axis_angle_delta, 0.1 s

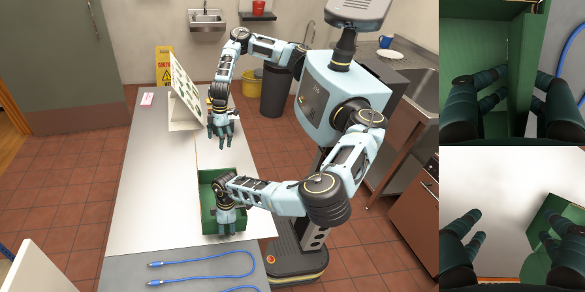R 424 -91 138, 2 16 -99, -37 92 14, 81, tips 19 -48 131, 19 49 131, -19 49 131, -19 -49 131. L 448 261 18, -1 10 -99, -2 99 10, 3, tips 18 9 127, 19 -10 127, -19 -11 127, -19 8 129. Base. Camera 548 726 834, -11 -74 -66, -99 13 2

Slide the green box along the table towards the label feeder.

right position: -1.3 -10.1 0.1; rotation: -0.45 0.22 -0.87 4.6; gripper: 8.1; thumb: 0.0 0.1 0.0; index: 0.0 0.0 0.0; middle: 0.0 0.0 0.0; ring: 0.0 -0.1 0.0
left position: -1.0 -4.4 -0.2; rotation: 0.45 0.78 -0.43 0.2; gripper: 0.0; thumb: 0.0 -1.3 -0.7; index: 0.0 2.1 -1.2; middle: 0.0 2.2 -1.1; ring: 0.0 -2.8 -1.9
base: 0.0 0.0 0.0
